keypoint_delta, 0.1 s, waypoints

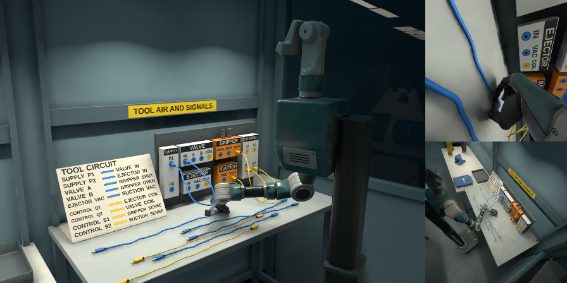R 60 659 1523, 45 77 44, -63 -8 78, 3, tips 18 33 106, 20 57 108, 6 44 73, -10 40 65, -21 39 59. Base. Camera 661, 0 21 98, 100 -1 0

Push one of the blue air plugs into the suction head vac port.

R503476504497499503503500496t501512494i501488493m500500498r500500498l501501497 B500500500
